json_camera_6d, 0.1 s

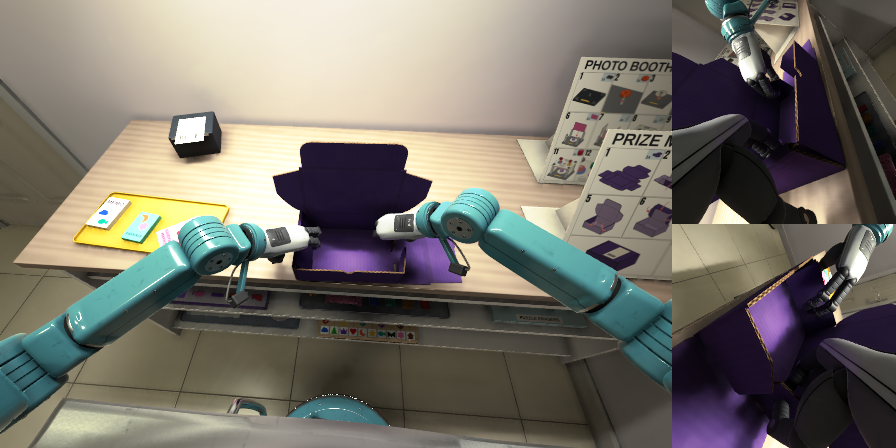R 129 26 641, 12 17 98, -99 -8 13, 0, tips 17 36 107, 20 50 108, 6 45 61. L -86 60 609, 1 29 96, -91 40 -12, 66, tips 15 -6 124, 21 -87 125, 4 -87 125. Base. Head 5 54. Camera 563, 0 -58 -81
{"right": {"position": [0.129, 0.026, 0.641], "rotation": [-0.099, 0.983, -0.155, -0.988, -0.079, 0.133], "gripper": 0.000, "thumb": [0.017, 0.036, 0.107], "index": [0.020, 0.050, 0.108], "middle": [0.006, 0.045, 0.061]}, "left": {"position": [-0.086, 0.060, 0.609], "rotation": [0.421, 0.865, -0.271, -0.907, 0.405, -0.116], "gripper": 0.066, "thumb": [0.015, -0.006, 0.124], "index": [0.021, -0.087, 0.125], "middle": [0.004, -0.087, 0.125]}, "base": [0.000, 0.000, 0.000], "head": [0.079, 0.948]}

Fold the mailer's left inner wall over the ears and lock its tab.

{"right": {"position": [0.129, 0.036, 0.649], "rotation": [-0.095, 0.981, -0.167, -0.988, -0.072, 0.137], "gripper": 0.000, "thumb": [0.021, 0.060, 0.092], "index": [0.023, 0.031, 0.092], "middle": [0.007, 0.045, 0.063]}, "left": {"position": [-0.087, 0.053, 0.617], "rotation": [0.301, 0.930, -0.210, -0.953, 0.299, -0.040], "gripper": 0.066, "thumb": [0.015, -0.007, 0.124], "index": [0.021, -0.087, 0.125], "middle": [0.003, -0.086, 0.126]}, "base": [0.000, 0.000, 0.000], "head": [0.078, 0.949]}
